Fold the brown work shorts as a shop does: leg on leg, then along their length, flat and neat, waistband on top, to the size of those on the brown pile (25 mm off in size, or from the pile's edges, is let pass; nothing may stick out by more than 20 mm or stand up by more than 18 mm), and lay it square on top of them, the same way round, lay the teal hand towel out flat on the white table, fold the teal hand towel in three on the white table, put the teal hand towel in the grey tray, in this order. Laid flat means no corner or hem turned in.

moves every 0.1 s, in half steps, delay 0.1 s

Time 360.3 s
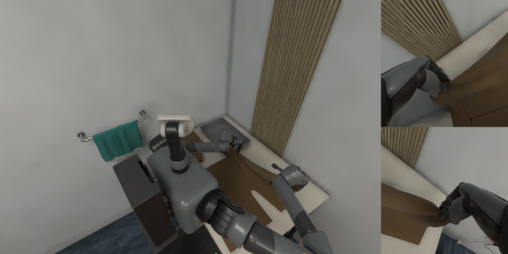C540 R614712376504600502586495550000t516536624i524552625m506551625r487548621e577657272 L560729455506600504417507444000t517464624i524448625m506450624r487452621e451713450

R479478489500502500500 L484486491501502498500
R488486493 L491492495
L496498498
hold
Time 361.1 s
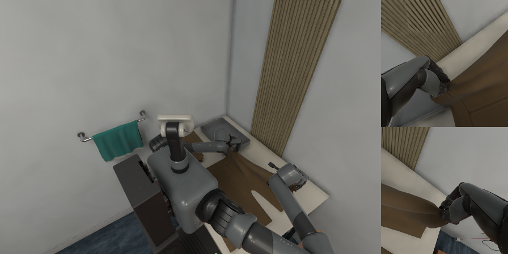C540 R611708375505600502587495549000t516536624i524552625m506551625r487548621e575654270 L558726453507600504417508445000t517464624i524448625m506450624r487452621e449713450

R504500502 L504500502 B498500500
R504500502 L504500505 B497500500
R505498503 L506500506 B496500500
R508498507 L508498507 B495500500
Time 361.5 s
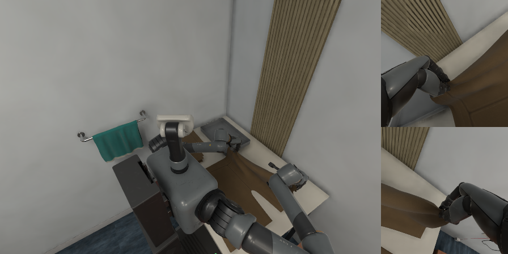C540 R611708374504600502587495549000t516536624i524552625m506551625r487548621e575655270 L558726453507600504417508445000t517464624i524448625m506450624r487452621e449713450

R510498507 L509498505 B495500500
R510500507 L511498506 B494500500
R511500508 L513500509 B493500500
R513500509 L512500511 B491500500
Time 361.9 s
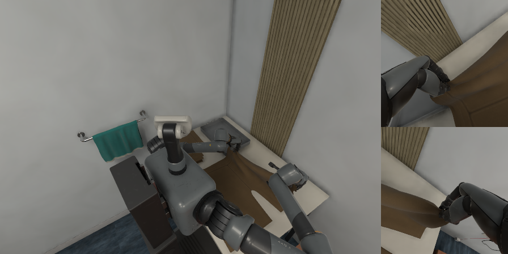C540 R611708375504600502587495549000t516536624i524552625m506551625r487548621e574657271 L558726453507600504417508445000t517464624i524448625m506450624r487452621e449712449

R515498510 L515498510 B490500500
R517498511 L517498511 B490500500
R518498512 L517498514 B490500500
R519500515 L519502515 B489500500
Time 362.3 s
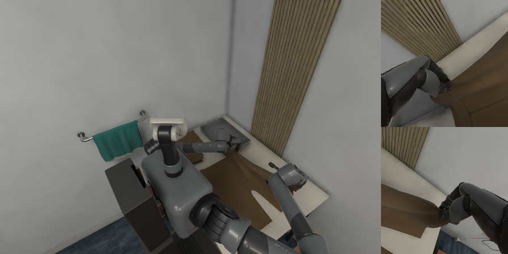C540 R611708375504600502587495549000t516536624i524552625m506551625r487548621e572659271 L558726453507600504417508445000t517464624i524448625m506450624r487452621e449712447

R519500515e508504514 L519500515 B487500500
R521500516 L519498515 B486500501
R521498516 L521498516 B487500501
R524500515 L523500517 B486500500
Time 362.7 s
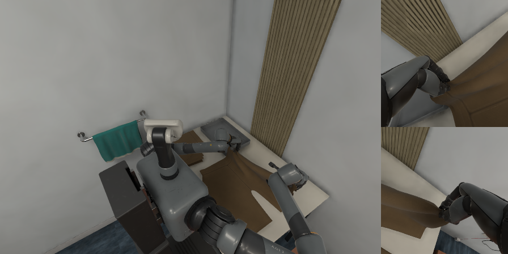C540 R611708375504600502587495549000t516536624i524552625m506551625r487548621e570661272 L558726453507600504417508445000t517464624i524448625m506450624r487452621e448710444

R526500519 L526502519 B485500500
R524500518 L524498518 B485500500
R523498517 L524498518503500499500 B484500500
R524498518 L526498519 B484500500
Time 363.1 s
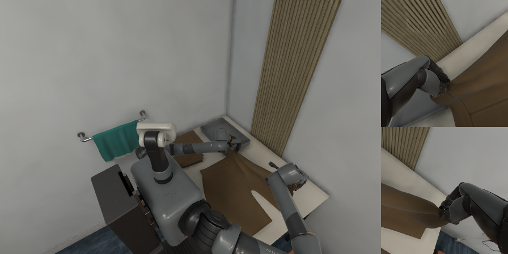C540 R611708375504600502587495549000t516536624i524552625m506551625r487548621e567663273 L558726454507600504417508445000t517464624i524448625m506450624r487452621e448708441

R526500519 L526500519 B484500500
R528500520 L527498522 B483500500
R528498520 L527500522 B483500500
R527498522 L528498520 B483500501
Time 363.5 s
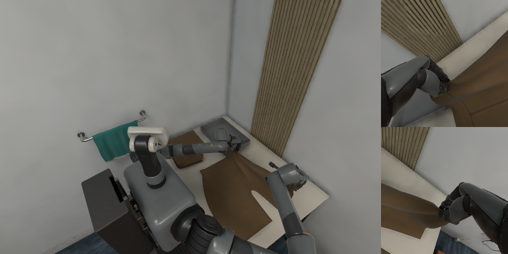C540 R611708375504600502587495549000t516536624i524552625m506551625r487548621e563665274 L558726454507600505417508445000t517464624i524448625m506450624r487452621e447706437

R529498522 L528500520 B483500501
R528500520 L527500522 B483500500
R528500520 L529498522e523486508 B483500500
R528500520e507500524 L527498522 B482500500
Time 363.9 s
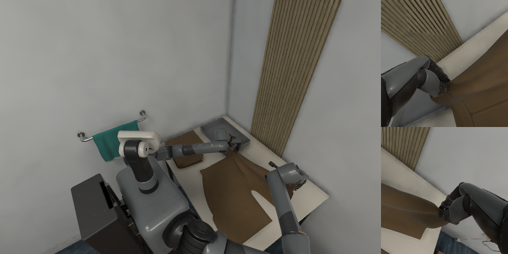C540 R612708376504600502587495549000t516536624i524552625m506551625r487548621e559667276 L559727454507600505417508445000t517464624i524448625m506450624r487452621e447704434

R528498520 L527498522 B482500500
R525496521501498498500 L526498519 B483500500
R526500519 L528500520 B484500500
R528500520 L528500520 B484500500
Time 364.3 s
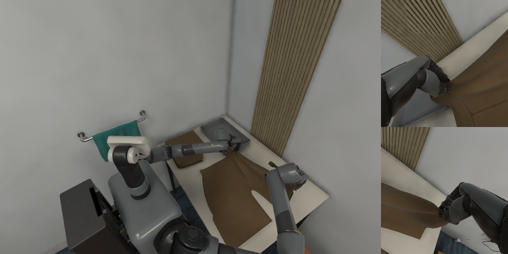C540 R611708376504600503587495550000t516536624i524552625m506551625r487548621e554667277 L558726454507600505417508445000t517464624i524448625m506450624r487452621e446700430

R528498520 L526500519 B484500500
R524498518 L524498518 B484500500
R523498517 L524498518 B484500500
R524498518 L524498518 B485500500
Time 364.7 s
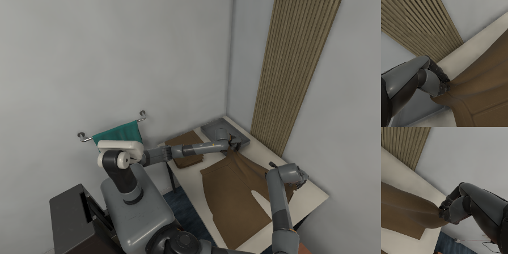C540 R612708376504600503587495550000t516536624i524552625m506551625r487548621e549668280 L559726454507600505417508445000t517464624i524448625m506450624r487452621e446697425

R523500517 L522500519 B486500500
R523500517 L522500519 B486500500
R521500516 L521500516 B487500501
R519498515 L520496513 B488500501
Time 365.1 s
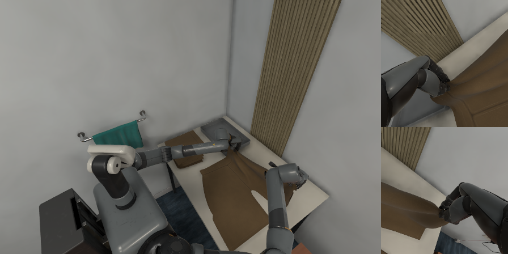C540 R612708376504600503587495550000t516536624i524552625m506551625r487548621e545668283 L559727454507600505417508445000t517464624i524448625m506450624r487452621e447694420

R520498513 L519498515 B488500500
R518500512 L517500514 B489500500
R517498511 L516498513 B490500500
R514498512 L515498510 B491500500
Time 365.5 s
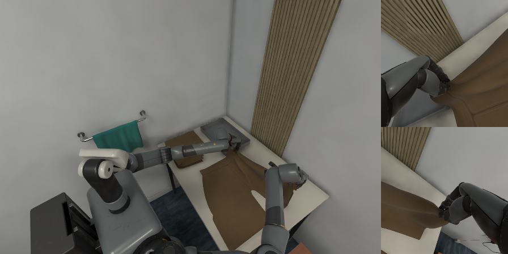C540 R612708376504600503587495550000t516536624i524552625m506551625r487548621e541667285 L559726454507600505417508445000t517464624i524448625m506450624r487452621e447690416

R513500509 L515498510 B491500500
R511500508 L513498509 B492500500
R511498506 L510498507 B493500500
R510498507 L508500507 B494500500
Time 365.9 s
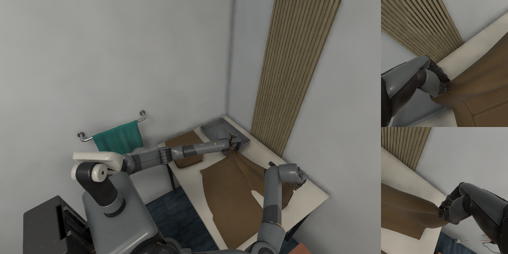C540 R612708376504600503587495550000t516536624i524552625m506551625r487548621e538667287 L558726454507600505417508445000t517464624i524448625m506450624r487452621e448687413

R508498507 L508500507 B495500500
R507498504 L506500506 B496500500
R505500503 L505500503
L504498502 B498500500
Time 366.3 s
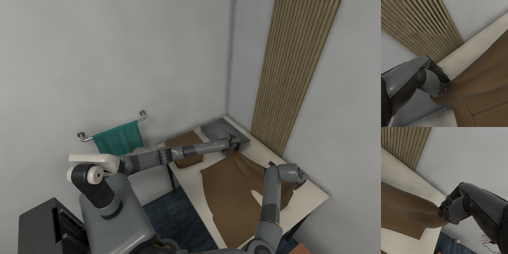C540 R612708376504600503587495550000t516536624i524552625m506551625r487548621e536667288 L558727454507600505417508445000t517464624i524448625m506450624r487452621e449686411

R501498503
hold
hold
L499500502
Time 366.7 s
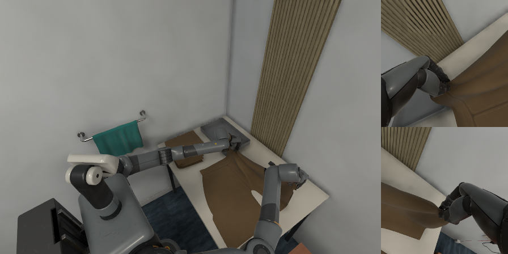C540 R612707376504600503587495550000t516536624i524552625m506551625r487548621e536667289 L558726454507600505417508445000t517464624i524448625m506450624r487452621e449685411

hold
hold
hold
hold
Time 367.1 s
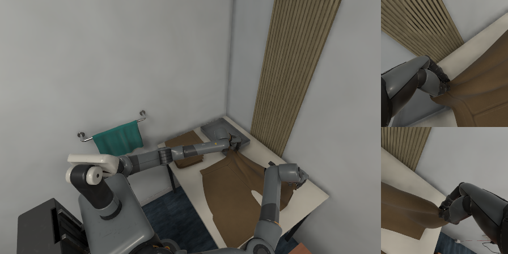C540 R612708376504600503587495550000t516536624i524552625m506551625r487548621e536667289 L558726454507600505417508445000t517464624i524448625m506450624r487452621e449685411

hold
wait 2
R491490495501500498500 L493496496501500498500
R484480491502500496500 L489492492502502496500
R480474487502500496500 L485488490
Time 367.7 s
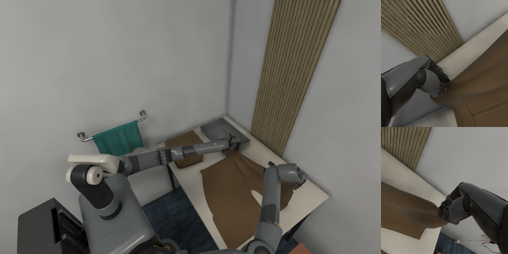C540 R610706375506600504587493550000t516536624i524552625m506551625r487548621e536667286 L558726454508600505417510446000t517464624i524448625m506450624r487452621e446687412

R476474485502500496500 L483486489502502496500
R476474485503500495500 L483488489502502496500
R475474484503500495500 L482490488502504496500
R471474482503502495500 L479488489503504495500
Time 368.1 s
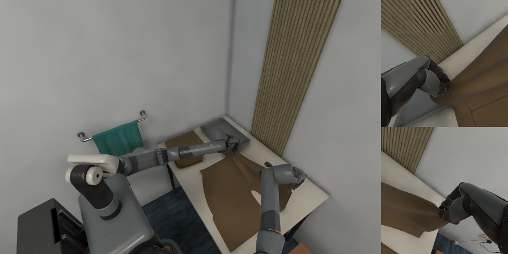C540 R605700372510599506586489549000t516536624i524552625m506551625r487548621e537666277 L554723451511599507416513447000t517464624i524448625m506450624r487452621e441691414

R468474483503500495500 L478488486503502495500
R468476480504500493500 L476490485503502495500
R468476480504500493500 L476490485503504495500
R464482478504500493500 L476492485503504495500
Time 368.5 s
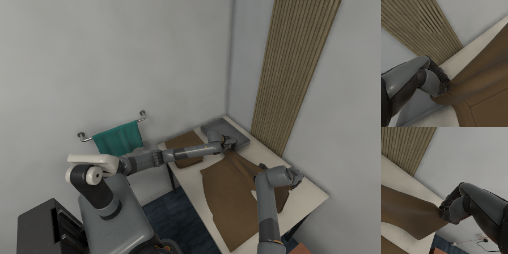C540 R599695368515598508586483549000t516536624i524552625m506551625r487548621e536666268 L549721448516598509416518449000t517464624i524448625m506450624r487452621e433696416

R462484477506500494500 L474494486504504493500
R461488476506502494500e493490458 L472496485504504493500
R461492476504502493500e490494456 L473498483504504493500
R457500474505500491500e489498458 L473500483504504493500
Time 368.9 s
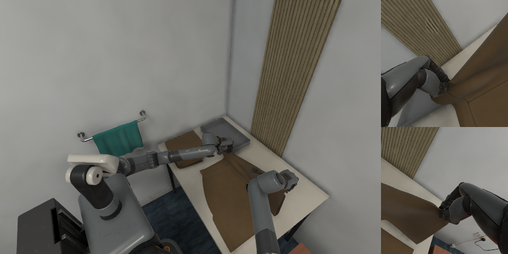C540 R590692363521597512585476547000t516536623i524552625m506551625r487548621e534665259 L544720445521597512416524452000t517464624i524448625m506450624r487452621e425701417

R455506473505500491500e485504453 L471504482505504491500
R452512472505500491500e484504455 L468506483506504489500
R450514471506502489500 L468508480507504488500
R450518471506502489500 L467512482505504487500
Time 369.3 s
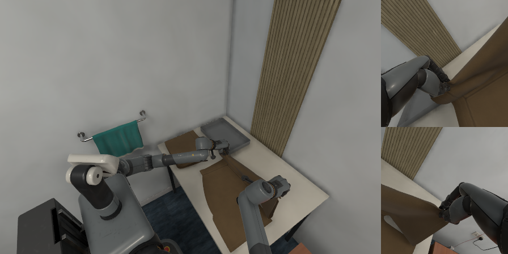C540 R580694357529594516583467545000t516536623i524552625m506551625r487548621e531666249 L538721442529594516416533456000t517464624i524448625m506450624r487452621e416706416

R450520471506500489500 L468514483504504489500
R449524472507500488500 L468516483506504489500
R449528472507502488500 L469518481506504489500
R451530473506502489500 L470518484507504488500e452518483
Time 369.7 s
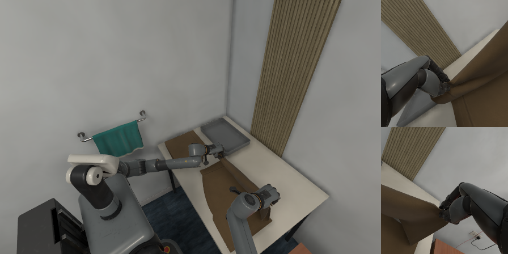C540 R570699351538590520580457543000t516537623i524552625m506551626r487548621e526668240 L531724438538591518419542460000t517464624i524448625m506450624r487452621e405712412

R455530473506500489500 L472518485507504488500
R457530474506500489500 L474518486504504489500
R458534477506502489500 L475518487504504489500
R458536477506502489500 L477518488505504487500
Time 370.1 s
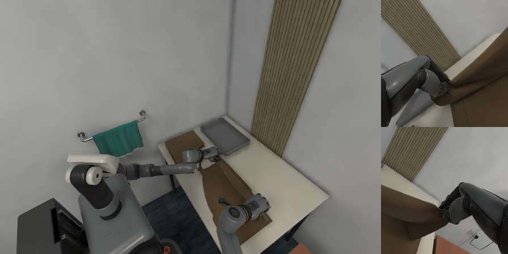C540 R560706346545586524576449540000t516537623i524552625m506551626r487548621e521671234 L526728435546586521422551464000t517463624i524448625m506450624r487452621e396716408

R458540477506502489500e482518483 L477520488505504487500
R460542478506502489500 L477522488504504489500
R463542480506502489500 L479522489504502489500
R465544481504502489500 L480522491504502489500
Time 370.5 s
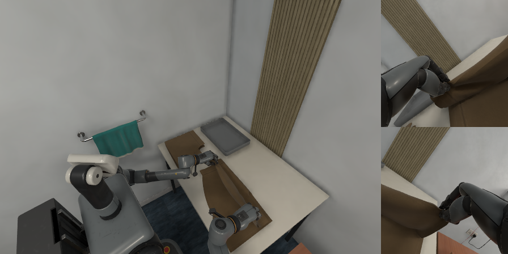C540 R552715341553581527572441536000t516537623i524552625m506551626r487548621e517676230 L521732433554581523426559468000t517463623i524448625m506450624r487452621e389720400

R467544482504502489500 L482522490504504489500
R470544484506502489500 L484520491506504489500
R472544485506502489500 L484520491506502489500
R474542486505500491500 L484520491504502489500
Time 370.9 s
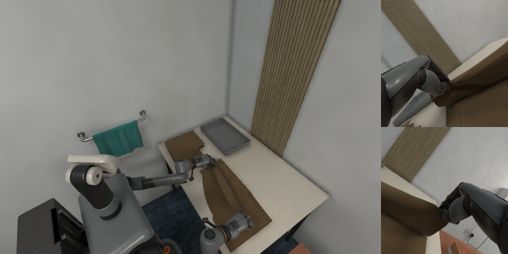C540 R546724338560575529567434533000t516537623i524552625m506551626r487548621e512684229 L518737431561575524430566472000t517462623i524448625m506450625r487452621e385724390

R475542487505500491500e487520500 L483520493503502490500
R477540488505500491500 L485518494502502492500
R478540490504500493500 L488518493502502492500
R482538490504502493500 L489518494504502493500
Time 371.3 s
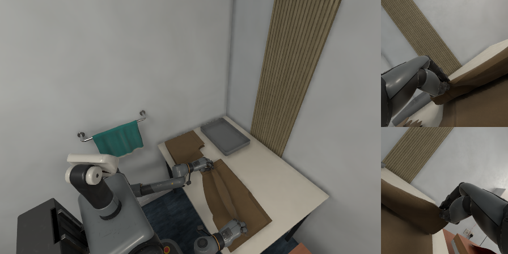C540 R541733335564570532563428531000t516537623i524552625m506551626r487548621e509688229 L514741429566571525434571475000t517462623i524448625m506450625r487452621e384726380

R484538491502502492500 L489518494503502495500
R484536491502500492500 L490516497501502494500
R486534492504500493500 L490514497501500494500
R488532493503500495500 L491514495503500495500
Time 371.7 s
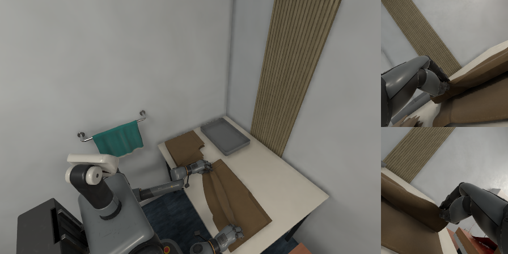C540 R538740333569565533559424528000t516537623i524552625m506551626r487548621e506694230 L512745428570567525437574477000t517462623i524448625m506450625r487452621e384728373

R489530494503500495500 L493514496503500495500
R491526495503500495500e497514510 L495512497503502495500
R493522496502500496500 L494510499
R495514497501500498500
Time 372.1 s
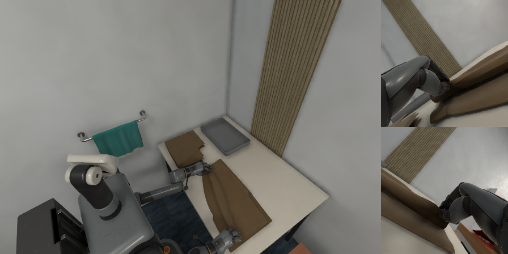C540 R536746332571562534556421527000t516537623i524552625m506551626r487548621e505697231 L511747427572565525439576479000t517462623i524448625m506450625r487452621e384728369

L500502500
R500500500
hold
hold
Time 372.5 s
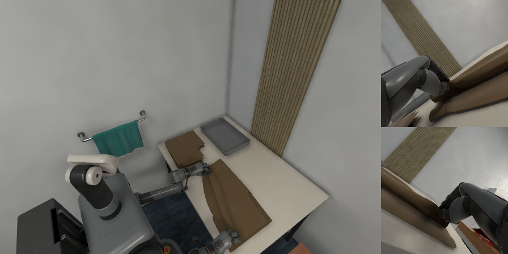C540 R535747332571562534556421526000t516537623i524552625m506551626r487548621e505697231 L511748427572565525439576479000t517462623i524448625m506450625r487452621e385728369

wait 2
R500500500 L498500499t505465482
R500504500t505529486i498481491m500490494r500502500 L498502499t504471486i498519491m500507495r500497500
R498506499t502512495i500496497m500501497r499508500 L498504499t502488495i500504497m500497498r499492500
R498506499t501497500i501510501m500511500r499512500 L497506501t500504500i501490500m500489500r499489500
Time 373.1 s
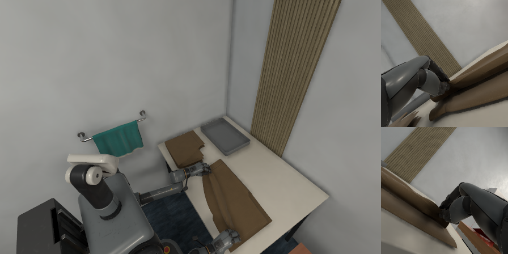C540 R535748332571562534556421526000t516538623i524553626m506553625r487551621e504698232 L511748427572565525439576479000t517462623i524447625m506448624r487449621e385728369

R498506499t501493500i501511499m500511499 Lt500508500i501489499m500489500
R498506499t501490501i501510498m500509499r499508500 L498504499t500510501i501490499m500491500r499491500
R498506499t500493501i500505499m500504499 L498504499i500495500m500496501
Rt500498500i500501500m500501500 L498504499t500502500i500499500m500499500
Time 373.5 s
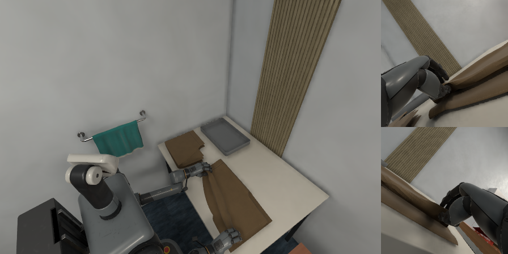C540 R535749332571562534556421526018t517530623i525564624m506564624r486562621e504698232 L510749427572565525439576479018t517470623i525436624m506436624r486438621e384728368

R500502500m500499501 Lm500501500r500499500
Rt500501500 Lt500499500i500501500m500501500
Rm500499500
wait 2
R496500498499500502500 L496500498499500502500
